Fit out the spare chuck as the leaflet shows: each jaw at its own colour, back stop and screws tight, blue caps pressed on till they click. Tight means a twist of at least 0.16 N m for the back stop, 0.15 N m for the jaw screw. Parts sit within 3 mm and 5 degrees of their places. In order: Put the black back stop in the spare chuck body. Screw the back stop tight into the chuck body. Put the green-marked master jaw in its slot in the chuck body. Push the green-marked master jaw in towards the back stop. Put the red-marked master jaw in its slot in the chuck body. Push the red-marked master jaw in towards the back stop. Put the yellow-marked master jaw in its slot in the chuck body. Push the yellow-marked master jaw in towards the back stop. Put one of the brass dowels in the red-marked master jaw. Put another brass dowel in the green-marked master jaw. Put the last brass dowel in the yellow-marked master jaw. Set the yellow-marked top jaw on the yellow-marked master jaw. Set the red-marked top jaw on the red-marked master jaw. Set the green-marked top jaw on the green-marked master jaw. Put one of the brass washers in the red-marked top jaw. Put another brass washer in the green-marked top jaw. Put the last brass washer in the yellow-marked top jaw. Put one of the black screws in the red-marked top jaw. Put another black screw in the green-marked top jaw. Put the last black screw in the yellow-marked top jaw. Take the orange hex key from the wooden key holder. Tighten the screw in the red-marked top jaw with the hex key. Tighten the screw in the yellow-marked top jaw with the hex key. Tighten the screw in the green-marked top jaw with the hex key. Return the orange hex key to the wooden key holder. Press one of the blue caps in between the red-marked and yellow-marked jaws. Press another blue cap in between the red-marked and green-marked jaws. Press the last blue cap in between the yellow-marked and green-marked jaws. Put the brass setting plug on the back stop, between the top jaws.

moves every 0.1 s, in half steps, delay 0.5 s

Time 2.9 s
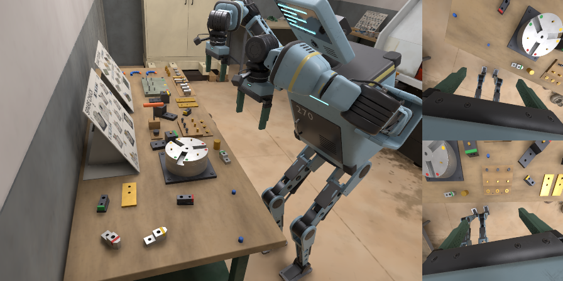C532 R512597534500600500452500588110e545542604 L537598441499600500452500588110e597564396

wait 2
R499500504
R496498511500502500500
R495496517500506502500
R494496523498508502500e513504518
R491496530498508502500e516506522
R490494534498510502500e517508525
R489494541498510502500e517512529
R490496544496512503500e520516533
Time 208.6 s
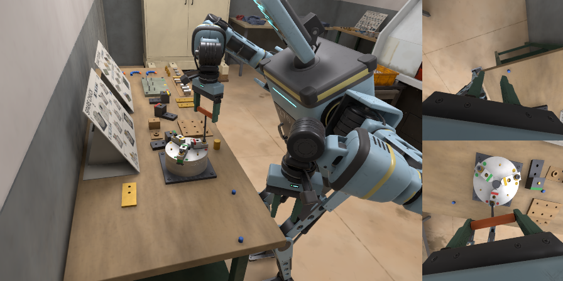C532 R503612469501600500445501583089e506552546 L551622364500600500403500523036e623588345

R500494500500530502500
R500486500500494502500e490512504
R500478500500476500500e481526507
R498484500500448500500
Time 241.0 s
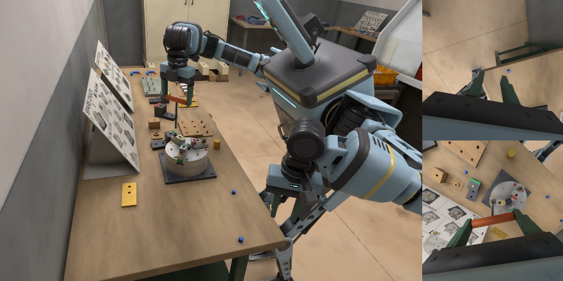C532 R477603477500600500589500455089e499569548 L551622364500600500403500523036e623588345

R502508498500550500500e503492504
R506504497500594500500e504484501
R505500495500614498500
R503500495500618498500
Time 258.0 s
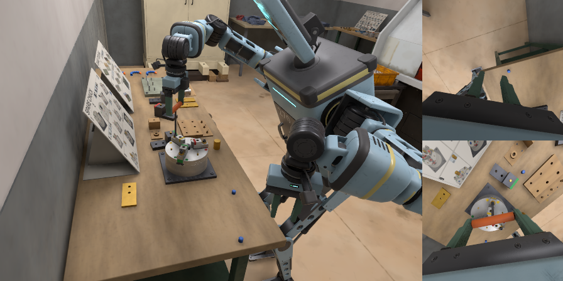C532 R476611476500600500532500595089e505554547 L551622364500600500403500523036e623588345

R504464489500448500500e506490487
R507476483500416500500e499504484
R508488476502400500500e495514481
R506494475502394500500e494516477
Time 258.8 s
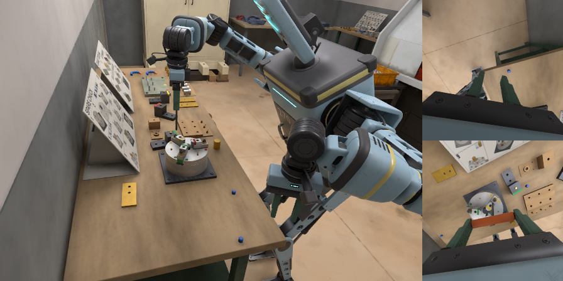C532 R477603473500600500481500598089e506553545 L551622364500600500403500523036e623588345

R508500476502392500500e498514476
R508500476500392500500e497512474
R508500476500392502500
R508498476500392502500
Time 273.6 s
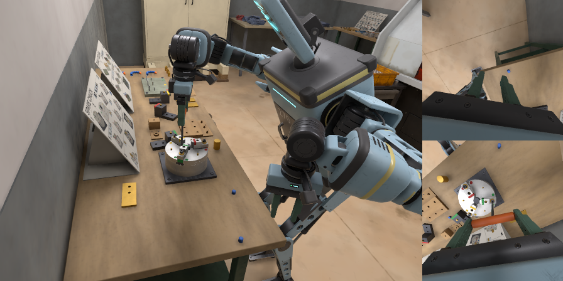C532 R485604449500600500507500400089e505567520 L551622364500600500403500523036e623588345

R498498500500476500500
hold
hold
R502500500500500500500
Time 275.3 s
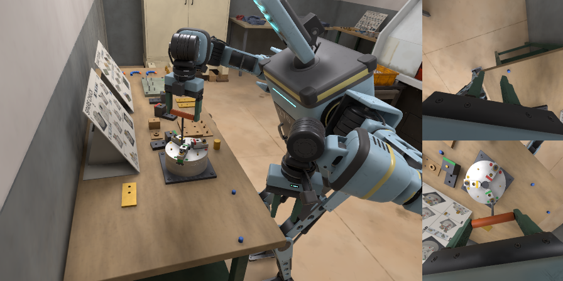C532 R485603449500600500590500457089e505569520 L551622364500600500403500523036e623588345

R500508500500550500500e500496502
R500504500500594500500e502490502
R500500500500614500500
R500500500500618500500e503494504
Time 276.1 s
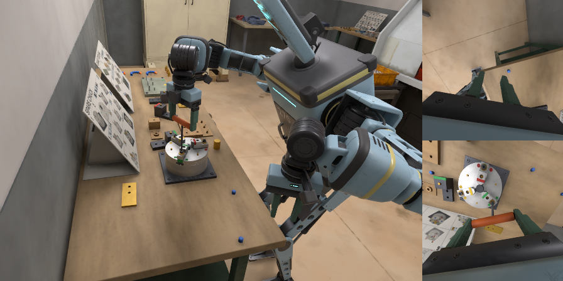C532 R484610449500600500564500423089e504572521 L551622364500600500403500523036e623588345

R500500500500620500500e504488501
R500500500500620500500
R500500500500618500500
R500500500500618500500e504490501
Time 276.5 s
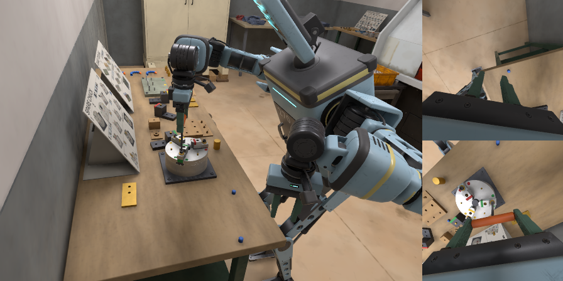C532 R484610448500600500482500402089e504570521 L551622364500600500403500523036e623588345

R500500500500620500500
R500500502500620500500e504486501
R500500502500618500500
R500500502500620500500
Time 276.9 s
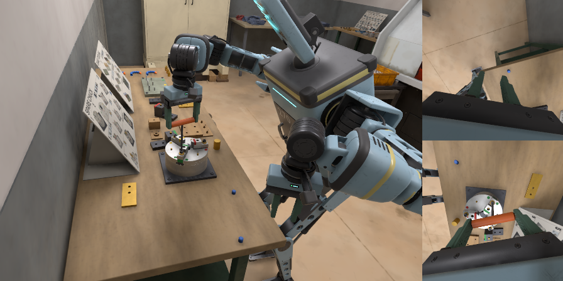C532 R484610448500600500412500453089e505568521 L551622364500600500403500523036e623588345

R500500500500620500500e508484499
R500500500500620500500
R500500502500618500500
R500500502500618500500e506484501
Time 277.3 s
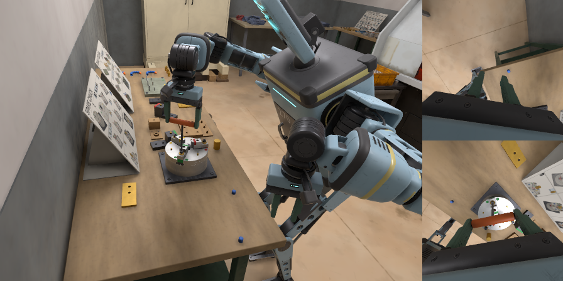C532 R484610448500600500408500539089e505566521 L551622364500600500403500523036e623588345

R500500502500620500500
R500500502500620500500e510480498
R500500502500618500500
R500500500500610500500
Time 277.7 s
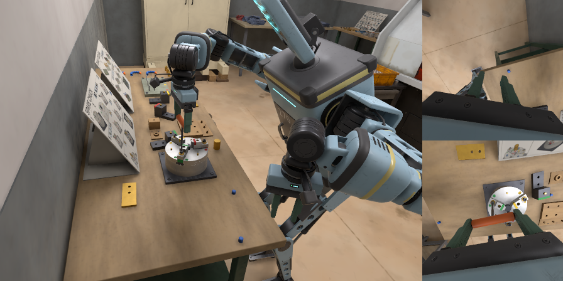C532 R484610448500600500472500596089e507563521 L551622364500600500403500523036e623588345

R500496500502566502500
R500492500502518502500
R500484502500488500500
R500478502500470500500e506488501
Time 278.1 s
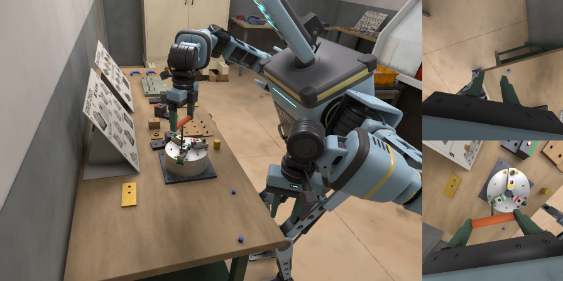C532 R484610449501600499557500582089e508559522 L551622364500600500403500523036e623588345

R500484500500436500500
R500494498500404500500
R498500500502388500500
R500498500502386500500e494514499
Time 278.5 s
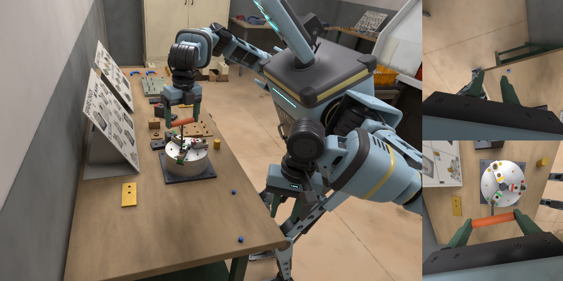C532 R484609448500600500583500555089e509558521 L551622364500600500403500523036e623588345

R500496498500386500500
R502496498500386500500e496510499
R500498500502384500500
R500496500502384500500
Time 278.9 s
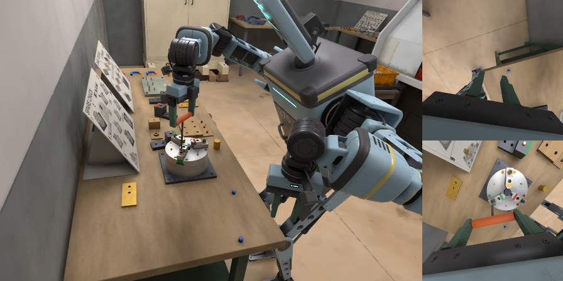C532 R484607449500600500543500590089e509558521 L551622364500600500403500523036e623588345

R500498500502386500500e498508498
R500498500502384500500
R502496500500384500500
R502496500500384500500e496508501
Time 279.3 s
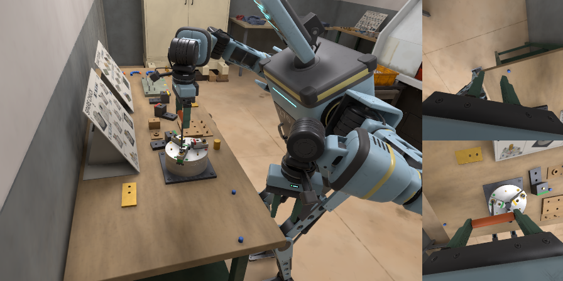C532 R484606448500600500460500591089e507561521 L551622364500600500403500523036e623588345

R500498500502384500500
R500496500502386500500
R502498500502386500500e498510498
R500498500500384500500
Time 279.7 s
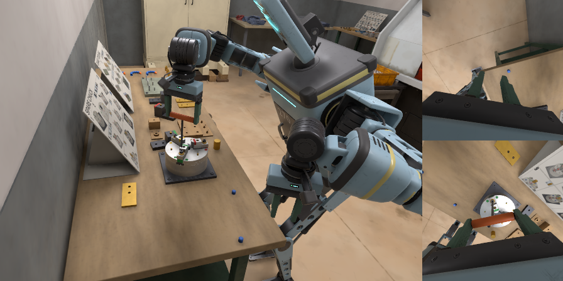C532 R484605449500600500404500529089e507563521 L551622364500600500403500523036e623588345

R500498500500384500500e498504500
R500496500500384500500
R500496500500384500500
R500498500502384500500e500506498
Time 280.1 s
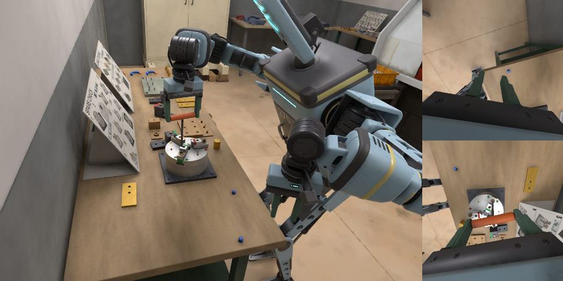C532 R484605449500600500416500446089e506566520 L551622364500600500403500523036e623588345

R500498500502384500500
R500496500500384500500
R500498500500386500500e498506502
R500496502500394500500
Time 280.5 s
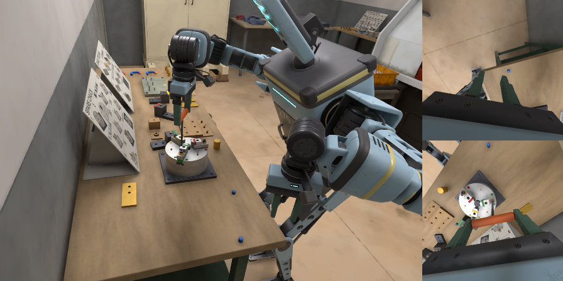C532 R484604449500600500486500401089e505567520 L551622364500600500403500523036e623588345

R500498500500432500500
R500500500500474500500
hold
hold
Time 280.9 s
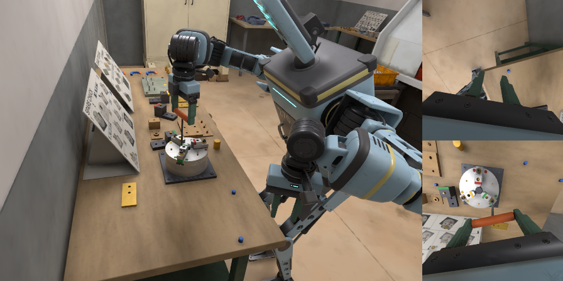C532 R484604449500600500566500425089e505569520 L551622364500600500403500523036e623588345

hold
hold
hold
hold
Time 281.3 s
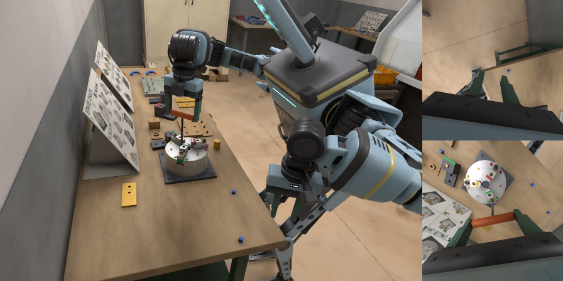C532 R484603449500600500591500458089e505570520 L551622364500600500403500523036e623588345

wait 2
R500510500500496500500
R500520500500494500500
R498524500500494500500
R498522500500496500500
R500520500e496506503
R500516500500508500500e499498504
R500508500500550500500
R500504500500594500500
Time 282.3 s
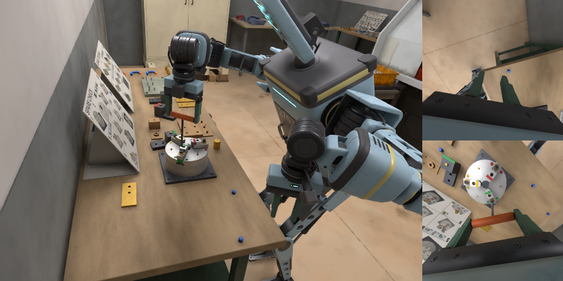C532 R484606449500600500592500460089e504571520 L551622364500600500403500523036e623588345

R500498500500614500500
R500498500500618500500e504488501
R502498500500620500500
R502498500500620500500
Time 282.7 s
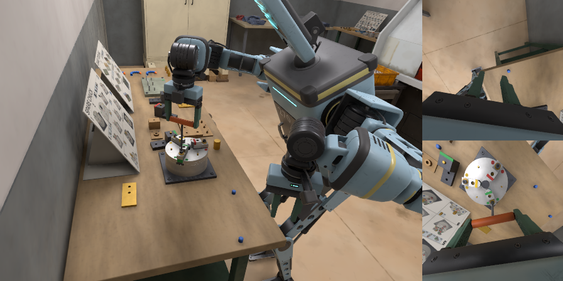C532 R484610449500600500591500460089e503572521 L551622364500600500403500523036e623587345

R502498500500620500500e502492502
R500498500498620500500
R500498502498620500500e501490504
R500500500500620500500
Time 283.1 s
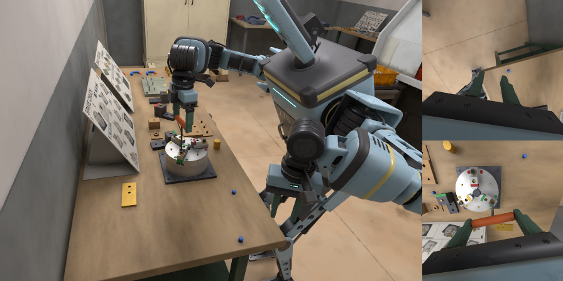C532 R484610449500600500537500407089e504572521 L551622364500600500403500523036e623588345

R500498500500620500500e504488501
R500498500500620500500
R500500502500620500500e505486503
R500500500500620500500
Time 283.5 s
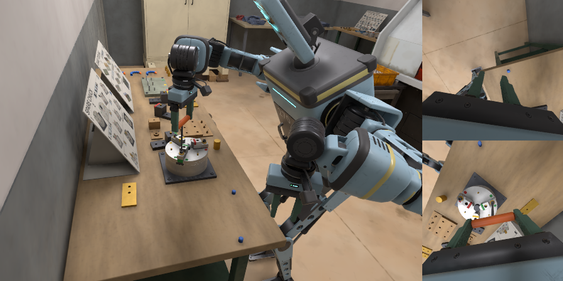C532 R484610449500600500451500413089e504570521 L551622364500600500403500523036e623588345

R500500502500620500500e504488501
R500500502500620500500
R500500502498620498500e504484501
R500500500500620500500
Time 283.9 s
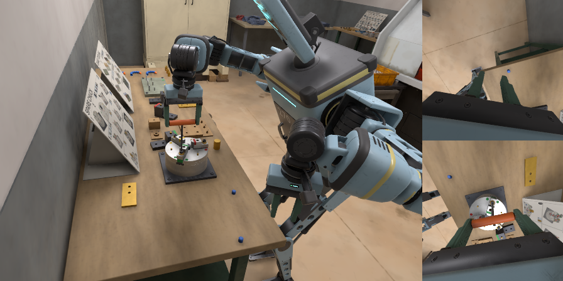C532 R484610448500600500404500473089e504568522 L551622364500600500403500523036e623588345

R502500500500618500500
R502500500500618500500e506486499
R500500502498620500500
R500500502500620500500e508482499
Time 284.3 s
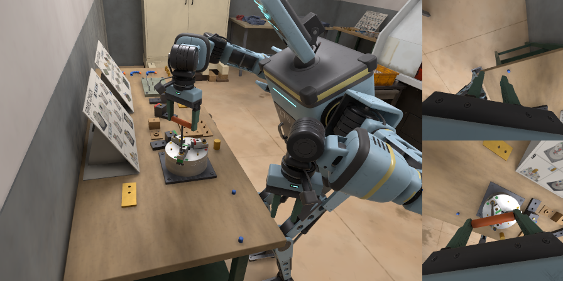C532 R484610449500600500426500567089e505566522 L551622364500600500403500523036e623588345

R500500500500620500500
R500498500500612500500e510482496
R500496502500566500500
R500490502500516500500
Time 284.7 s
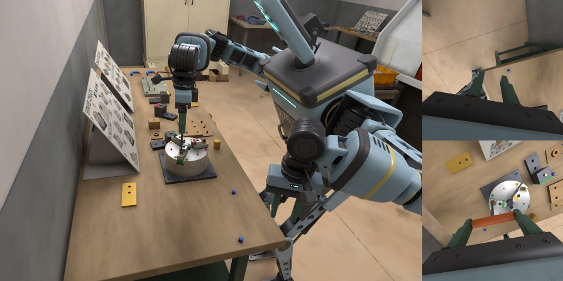C532 R484611449500600500494500600089e506563522 L551622364500600500403500523036e623588345

R500482500500488500500
R500480500502470500500
R500488500502436500500
R500494500500404500500e496506501
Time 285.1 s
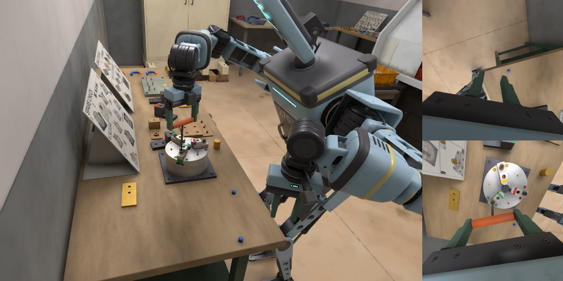C532 R484611449500600500580500560089e508559521 L551622364500600500403500523036e623588345

R500496500500388500500
R500496500500386500500
R500498500502386500500e496514499
R500498500502384500500
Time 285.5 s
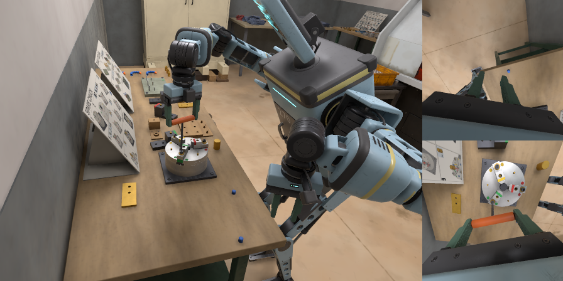C532 R484608449500600500578500562089e509558521 L551622364500600500403500523036e623588345

R502496500502384500500
R500496500500386500500e496508499
R500498500500386500500
R500498500502384500500
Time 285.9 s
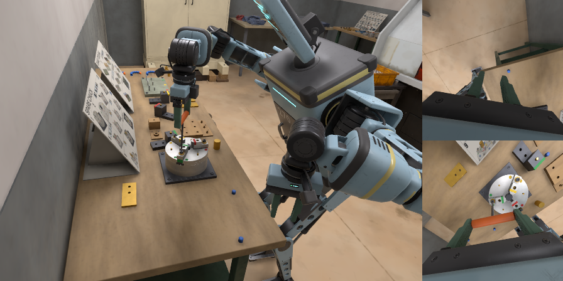C532 R484607449500600500512500599089e507561521 L551622364500600500403500523036e623588345

R500498500502384500500e497510496
R500496498500384500500
R500496500500384500500e498504500
R500498500502384500500
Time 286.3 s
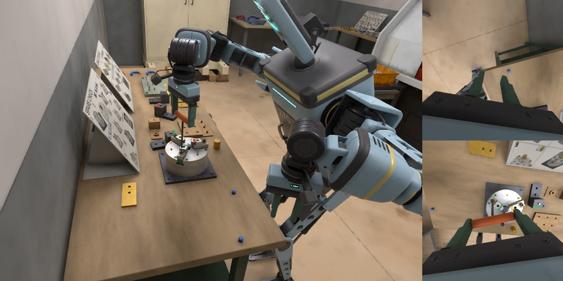C532 R484606449500600500433500574089e506563521 L551622364500600500403500523036e623588345

R500498500502384500500
R502498500500384500500e498504498
R500496500500386500500
R500496500500384500500
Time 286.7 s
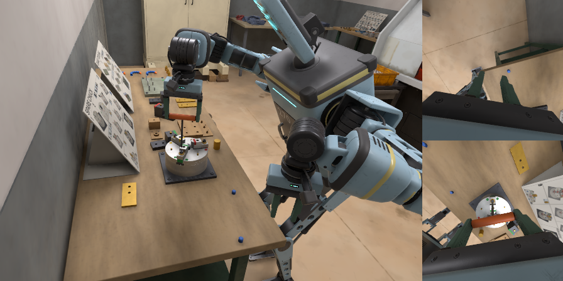C532 R484605449500600500400500497089e506566521 L551622364500600500403500523036e623588345

R500498500500384500500
R500498500502384500500e502500498
R500496500502384500500
R502496500500384500500
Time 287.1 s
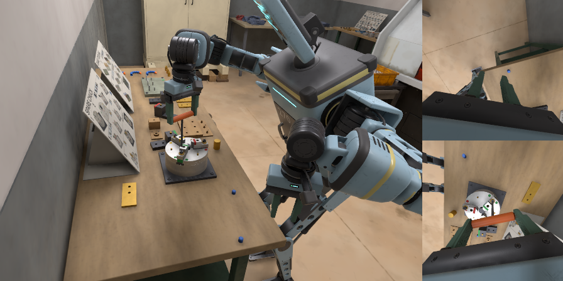C532 R484605449500600500437500422089e505567520 L551622364500600500403500523036e623588345

R500498500500384500500
R498496500500392500500e500500502
R500498500500432500500
hold
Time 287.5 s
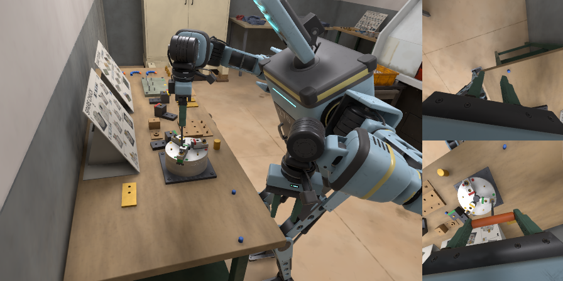C532 R484604449500600500507500400089e505569520 L551622364500600500403500523036e623588345

hold
R500500500500500500500
hold
hold
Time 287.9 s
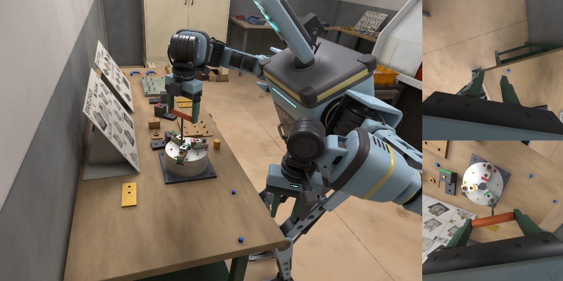C532 R484604449500600500586500448089e505570520 L551622364500600500403500523036e623588345

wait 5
R500510498500496500500
R500520498
R500524500500496500500
R500522500500496500500
R500520500
R500516500500506500500
